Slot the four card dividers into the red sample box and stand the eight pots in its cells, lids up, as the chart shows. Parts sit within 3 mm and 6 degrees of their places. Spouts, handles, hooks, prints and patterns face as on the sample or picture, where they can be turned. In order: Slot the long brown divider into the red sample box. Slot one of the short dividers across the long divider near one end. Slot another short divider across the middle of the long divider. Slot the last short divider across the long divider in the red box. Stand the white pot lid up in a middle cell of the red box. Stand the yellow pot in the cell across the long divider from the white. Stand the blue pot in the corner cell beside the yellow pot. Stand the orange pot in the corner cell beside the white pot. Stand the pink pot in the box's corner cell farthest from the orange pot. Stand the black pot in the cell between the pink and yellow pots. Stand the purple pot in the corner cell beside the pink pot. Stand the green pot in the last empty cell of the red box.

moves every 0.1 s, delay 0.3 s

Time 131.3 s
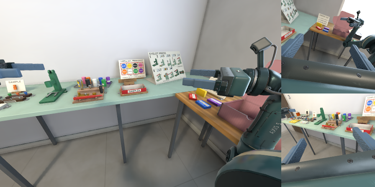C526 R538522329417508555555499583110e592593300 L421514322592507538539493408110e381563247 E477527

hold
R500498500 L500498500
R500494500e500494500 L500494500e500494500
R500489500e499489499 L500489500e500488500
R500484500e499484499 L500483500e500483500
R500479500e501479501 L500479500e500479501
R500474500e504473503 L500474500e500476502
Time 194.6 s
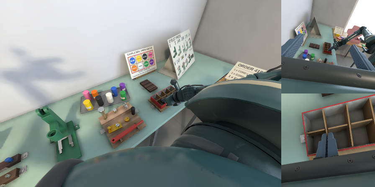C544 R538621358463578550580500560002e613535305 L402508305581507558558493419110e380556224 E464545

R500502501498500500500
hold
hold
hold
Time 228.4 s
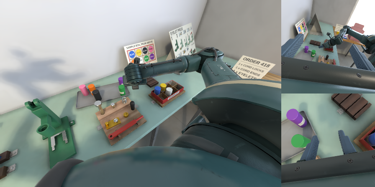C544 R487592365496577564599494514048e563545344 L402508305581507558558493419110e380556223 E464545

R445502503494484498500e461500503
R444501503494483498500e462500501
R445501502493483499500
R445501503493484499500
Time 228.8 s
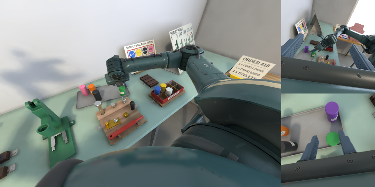C544 R462592366483583554592494539048e545544346 L402508305581507558558493419110e380557223 E464545

R445500503494484499500
R449501502495485499500
R455501502495486499500
R470505502496490500500
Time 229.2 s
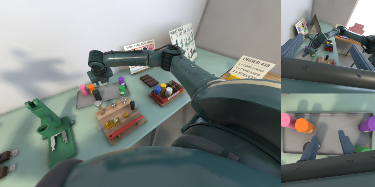C544 R440593367474588541581496559048e532543345 L402508305581507558558493419110e380556223 E464545

R485508501498495500500
R495506501
hold
hold
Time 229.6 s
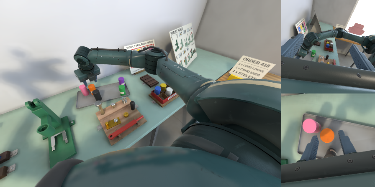C544 R423594368469590529569500572048e515544341 L402508305581507558558493419110e380556224 E464545

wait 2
R500502500500498500500
R499505500500496500500
R499510501500497500500
R499514500500498500500
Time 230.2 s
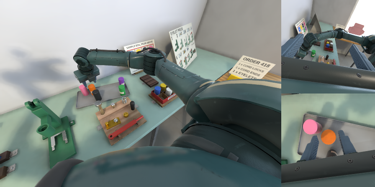C544 R423595368469591529569500573048e514545340 L402508305581507558558493419110e380556223 E464545

R500514499
R500512500
hold
hold
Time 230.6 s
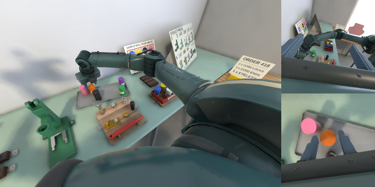C544 R422599368468591528565500576048e514547340 L402508305581507558558493419110e380556223 E464545

R500500500500500500497
R500500500500500500497
R500500500500500500497
hold
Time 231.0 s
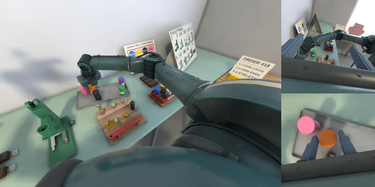C544 R422602368468591528565500576048e514548340 L402508305581507558558493419110e380556224 E464545

R500500500500500500497
hold
R500500500500500500497
hold
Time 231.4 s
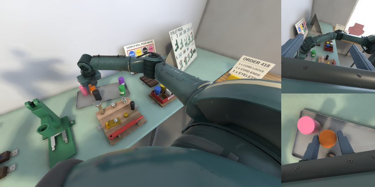C544 R422602368468591528565500576039e514548340 L402508305581507558558493419110e380556224 E464545

R500500500500500500497
hold
R500499500500500500497
R500494500500500500497
R500487500500501500497
R501474500500504500497
R503463500500508500497
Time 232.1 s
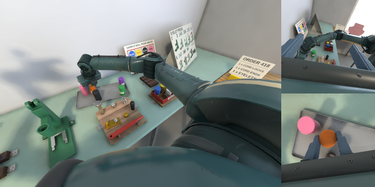C544 R422602368468591528565500576037e514548340 L402508305581507558558493419110e380556223 E464545

R512459499500511500497e506477504
R522460498500514500497e515476507
R535470496500514500497
R546485494500513500497
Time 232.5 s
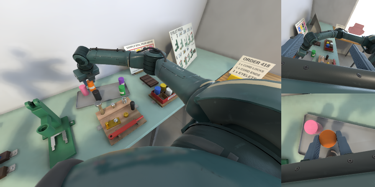C544 R423591368469591530570500572037e514543340 L402508305581507558558493419110e380556223 E464545

R550494494500512500497
R552499493499512500497
R552501493499512500497
R552502493499511499500
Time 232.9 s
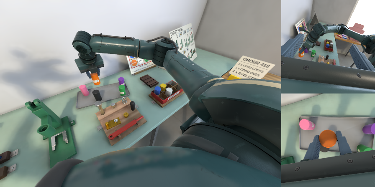C544 R437579366476590536583500556037e525537344 L402508305581507558558493419110e380557223 E464545

R553501493499511499497
R552501492500511499497e542499497
R552502492500512499497e542498494
R552502493499512500500e542500491
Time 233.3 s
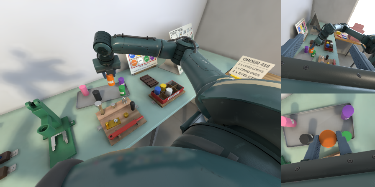C544 R461578363482590539592500540037e544537347 L402508305581507558558493419110e380557223 E464545

R552501493499511500497e544502488
R552501493499511499500e544499485
R552501492499511499497
R553501492500511499497
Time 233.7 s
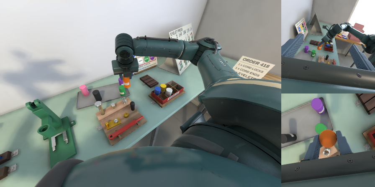C544 R484578360490590542597501523037e563537344 L402508305581507558558493419110e380557223 E464545

R552500492500511500497
R552501492499512500500
R550505493499511499500
R545509494500510499497
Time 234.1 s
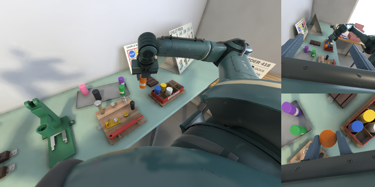C544 R510577356498590543600500504037e588536333 L402507305581507558558493419110e380556224 E464545

R533516495500507500500
R521521497500504500500
R510519499500502499500
R503514499
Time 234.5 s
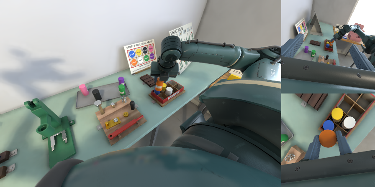C544 R529579353504591542599500490037e600537322 L402507305581507558558493419110e380556224 E464545

R500508500500501500497
hold
R500500500500500500497
R500499500500499500497
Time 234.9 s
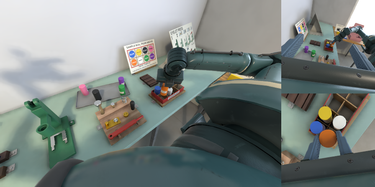C544 R534587352506591542599500486037e605537317 L402507305581507558558493419110e380556224 E464545

R500499500500500500497
R500500500
R500504499500500500497
R500509498
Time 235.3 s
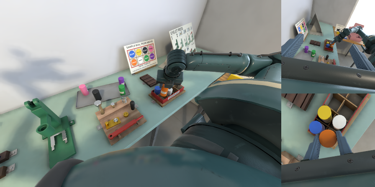C544 R535588352506591542599500485037e605537317 L402507305581507558558493419110e380556224 E464545

R500515499
R500520500
R500521500
R500520500
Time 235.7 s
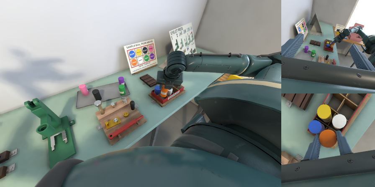C544 R535590352507590542599500485037e605538317 L402507305581507558558493419110e380556224 E464545

R499515500
R499509500500500500497
R500504500500500500497
R500501500500500500497
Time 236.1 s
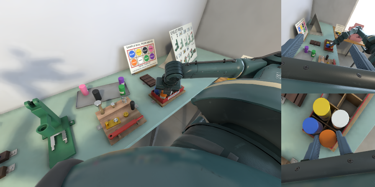C544 R535599352507591542599500485037e604538318 L402507305581507558558493419110e380556224 E464545

hold
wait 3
R500500500500500500510
R500500500500500500507
hold
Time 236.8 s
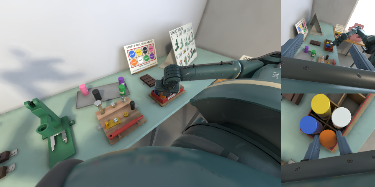C544 R534601352507591542599500485037e604539318 L402507305581507558558493419110e380556224 E464545

hold
R500497500
R501491500
R499482500501498501504
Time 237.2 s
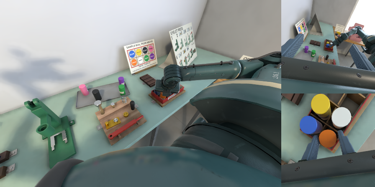C544 R534601352507591542599500485044e604539318 L402507305581507558558493419110e380556224 E464545

R494471501503496501500
R481472503504494501500
R463486505505493501500
R451497507505493501500e462503539
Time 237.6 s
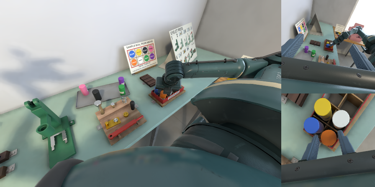C544 R534595352505590543599501487044e605538317 L402507305581507558558493419110e380556224 E464545

R448500507505492501500e456503537
R447499506506492501500e456505533
R447499506506492501500e454504529
R448499507505492501500e454505523
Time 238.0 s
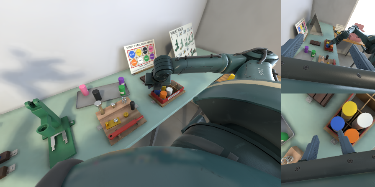C544 R514590355498586551600503500048e590540331 L402508305581507558558493419110e380556223 E464545

R448498507505492502500e456506518
R448499506505492502500e456502515
R448499506506492501500
R447498506506492501500
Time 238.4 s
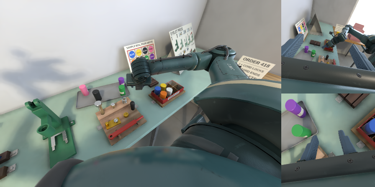C544 R490590358490582557599504512048e569543342 L402508305581507558558493419110e380557223 E464545

R448499505505492502500
R449499506505492502500
R448499506506492501500
R447499506506492501500
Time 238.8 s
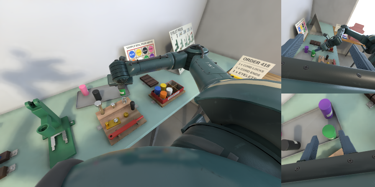C544 R470589360483577561597504523048e554543346 L402508305581507558558493419110e380556223 E464545

R448499506505492502500
R449499506505492502500
R449500506506492501500
R448499506506492501500
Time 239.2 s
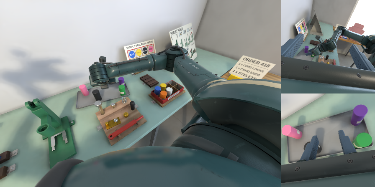C544 R446589363474571565594503534048e535544346 L402508305581507558558493419110e380556223 E464545

R448499506505491502500
R454502505505492502500
R463508504504494501500
R477511503502496501500
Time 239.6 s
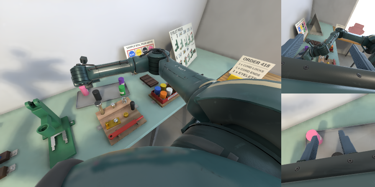C544 R420588366463565567588501547048e514545340 L402508305581507558558493419110e380556223 E464545

R491513502
R500511501
R501506500
hold
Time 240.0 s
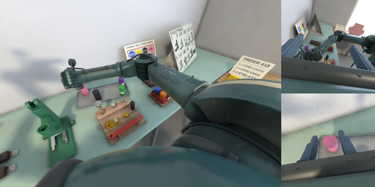C544 R409592367458562567585500553048e506547336 L402508305581507558558493419110e380556224 E464545

hold
hold
R500504500
R500508500501501499500
R500512500
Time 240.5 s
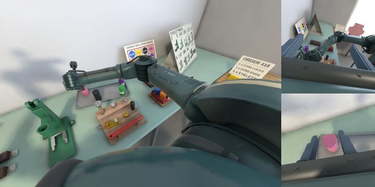C544 R409594367458562567585501553048e506549336 L402508305581507558558493419110e380556223 E464545

R500513501
R500512501
R500509500
R500505500
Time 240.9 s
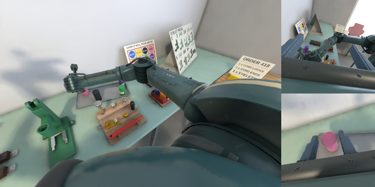C544 R409598367459561568585499552048e505550335 L402508305581507558558493419110e380556224 E464545

R500502500
hold
R500500500500500500497
R500500500500500500497
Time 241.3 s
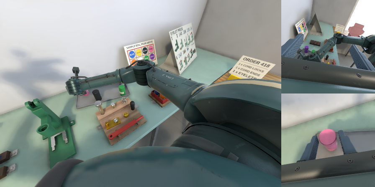C544 R409601367459561568585499552048e505552335 L402508305581507558558493419110e380556223 E464545

R500500500500500500497
R500500500500500500497
hold
R500500500500500500497
hold
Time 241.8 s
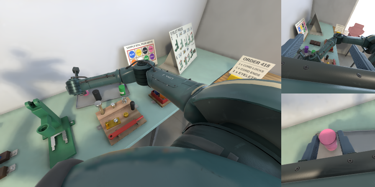C544 R409601367459561568585499552045e505552334 L402508305581507558558493419110e380556223 E464545

R500500500500500500497
hold
R500500500500500500497
hold
R500500500500500500497
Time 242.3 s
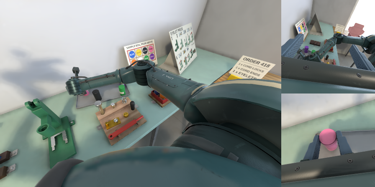C544 R409601367459561568585499552038e505552334 L402508305581507558558493419110e380556223 E464545

R500499500500500500497
R500494500500500500497
R501486500500500500497
R503474500500501500497e504482505
R507463501500503500497e504478506
R520462503500504500497e517479511
R534468504500504500497
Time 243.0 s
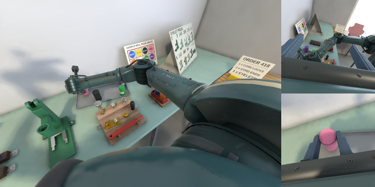C544 R409597367459561568585499552037e506548336 L402508305581507558558493419110e380556223 E464545

R544481506500504500497
R550493506500503500500
R552499507500503500500
R553500507500504500500
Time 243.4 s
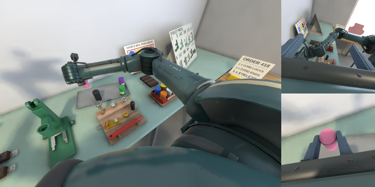C544 R418583368463561570588500548037e512542340 L402508305581507558558493419110e380556224 E464545

R553501507499504500500
R554502507499504499497
R553501506500503500500
R553501506500503500497
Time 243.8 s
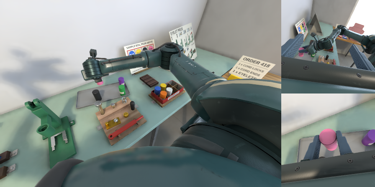C544 R443581371466561572590500543037e538541346 L402508305581507558558493419110e380556223 E464545

R553501507500504500500
R553501507500504499497
R552501506500503499500
R552501506500503500497
